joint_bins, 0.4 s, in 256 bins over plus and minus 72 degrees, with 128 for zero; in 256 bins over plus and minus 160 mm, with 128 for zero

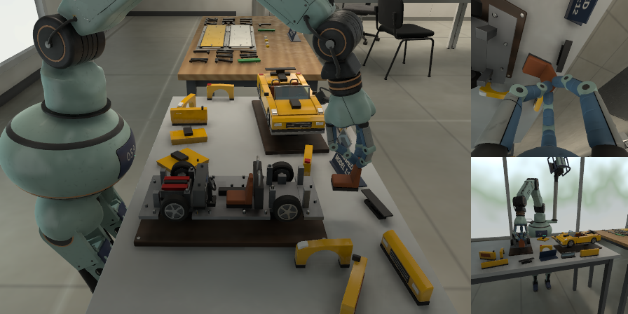R joints 22 43 75 9 42 -23, 622 -236 149, 26 -3 -97, 96 -8 26, 6, tips 0 -3 144, 14 5 145, -14 6 145. Torso joints 303. Base. Camera 390 -942 550, -2 87 -49, 100 2 0

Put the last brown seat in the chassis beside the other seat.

133 101 152 130 133 120 0 128 128 128 128 128 128 128 129 128 128 128 128 128
